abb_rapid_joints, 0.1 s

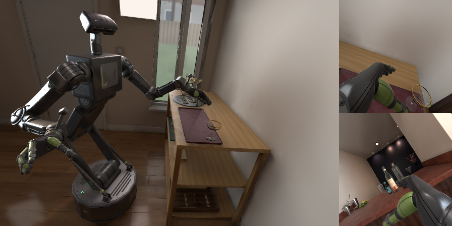R joints -41 25 38 129 131 41 -29, 315 -574 1030, 95 -30 -12, -23 -89 40, 96, tips 15 -12 123, 21 106 124, 4 106 125, -13 107 122, -28 104 102. L joints 41 21 -19 92 11 -67 87, 680 206 1014, 59 -53 -61, -67 -74 0, 96, tips 15 12 123, 21 -105 124, 4 -107 126, -12 -107 122, -28 -103 103. Torso joints 427. Base. Camera 729 -840 1386, -24 88 -42, 95 30 9
T_ROB_R: MoveAbsJ [-41.3,25.2,38.1,128.9,131.2,41.0,-29.2], vmax, fine, tool0;
T_ROB_R: g_MoveTo 96.0;
T_ROB_R: Set_thumb [14.9,-12.0,123.1];
T_ROB_R: Set_index [21.1,105.6,124.2];
T_ROB_R: Set_middle [3.9,106.3,125.3];
T_ROB_R: Set_ring [-12.5,106.7,121.6];
T_ROB_R: Set_little [-28.1,104.4,102.2];
T_ROB_L: MoveAbsJ [41.1,20.7,-19.2,92.0,11.2,-67.0,86.8], vmax, fine, tool0;
T_ROB_L: g_MoveTo 96.0;
T_ROB_L: Set_thumb [15.5,12.4,122.8];
T_ROB_L: Set_index [21.2,-105.1,124.4];
T_ROB_L: Set_middle [3.7,-106.6,125.7];
T_ROB_L: Set_ring [-12.2,-106.5,121.9];
T_ROB_L: Set_little [-27.5,-102.7,103.1];
Set_torso [427.0];
Set_base [0.0,0.0,0.0];

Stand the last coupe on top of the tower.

T_ROB_R: MoveAbsJ [-41.3,25.2,38.1,128.9,131.1,41.0,-29.2], vmax, fine, tool0;
T_ROB_L: MoveAbsJ [43.2,15.5,-22.7,84.5,6.7,-62.5,89.3], vmax, fine, tool0;
T_ROB_L: Set_thumb [15.3,12.7,123.7];
T_ROB_L: Set_index [21.1,-105.9,124.4];
T_ROB_L: Set_middle [3.7,-107.3,125.6];
T_ROB_L: Set_ring [-12.1,-106.5,121.9];
T_ROB_L: Set_little [-27.8,-104.6,102.7];
Set_base [0.0,0.1,0.0];
